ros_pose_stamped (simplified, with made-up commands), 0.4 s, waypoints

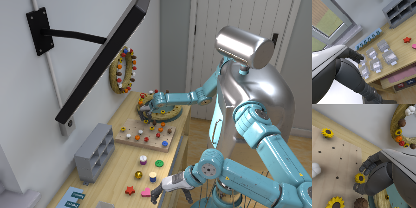R 498 -302 29, 0 0 -100, 76 -65 0, 34, tips 15 22 124, 24 70 125, 6 71 125. L 323 441 273, 0 0 -100, -100 0 0, 96, tips 15 12 123, 21 -106 124, 4 -106 125. Base. Camera 333 990 1026, 6 -83 -56, -100 -7 -1
right_pose: {position: {x: 0.4982, y: -0.3016, z: 0.0294}, orientation: {x: 0.908, y: 0.419, z: 0.002, w: 0.001}}
right_gripper: {position: 0.0335}
right_thumb: {thumb_x: 0.0153, thumb_y: 0.0223, thumb_z: 0.1242}
right_index: {index_x: 0.0239, index_y: 0.0705, index_z: 0.1251}
right_middle: {middle_x: 0.0059, middle_y: 0.0712, middle_z: 0.1246}
left_pose: {position: {x: 0.3226, y: 0.4408, z: 0.2729}, orientation: {x: -0.707, y: 0.707, z: 0.000, w: 0.000}}
left_gripper: {position: 0.0960}
left_thumb: {thumb_x: 0.0151, thumb_y: 0.0120, thumb_z: 0.1231}
left_index: {index_x: 0.0212, index_y: -0.1057, index_z: 0.1242}
left_middle: {middle_x: 0.0041, middle_y: -0.1062, middle_z: 0.1253}
base: {forward: 0.0000, left: 0.0000, turn_left: 0.000}

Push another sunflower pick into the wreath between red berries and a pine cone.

right_pose: {position: {x: 0.4976, y: -0.3027, z: 0.0265}, orientation: {x: 0.908, y: 0.419, z: 0.003, w: 0.001}}
right_gripper: {position: 0.0291}
right_thumb: {thumb_x: 0.0154, thumb_y: 0.0258, thumb_z: 0.1242}
right_index: {index_x: 0.0239, index_y: 0.0675, index_z: 0.1251}
right_middle: {middle_x: 0.0059, middle_y: 0.0687, middle_z: 0.1246}
left_pose: {position: {x: 0.3228, y: 0.4410, z: 0.2724}, orientation: {x: -0.707, y: 0.707, z: 0.000, w: 0.000}}
base: {forward: 0.0000, left: -0.0001, turn_left: 0.000}
